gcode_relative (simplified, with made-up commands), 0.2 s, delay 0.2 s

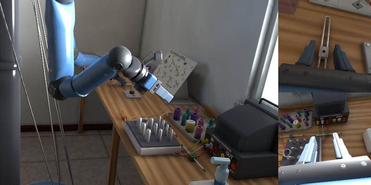R 428 -439 284, 82 7 -57, 9 -100 0, 40. L 563 525 31, 81 0 -59, -1 -100 0, 46. Base. Camera -5 -1343 610, 33 89 -31, 94 -31 12

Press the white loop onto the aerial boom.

T2 G91 G1 X0.1 Y0.1 Z-0.3 A0.0 B0.0 C0.0 S5.8
